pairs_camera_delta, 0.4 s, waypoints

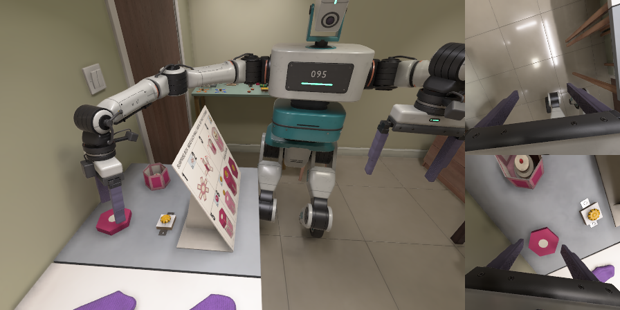R -340 148 618, -9 89 45, 71 38 -59, 99. L 420 42 550, 1 84 55, -98 -11 18, 128. Base. Camera 512, -1 -84 -55

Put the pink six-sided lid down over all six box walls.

R: position x=-3 y=+8 z=-2 rotation rx=+0.1 ry=+3.3 rz=+2.5 | L: position x=+1 y=+0 z=+0 | base forward=+0 left=+0 turn_left=+0.0
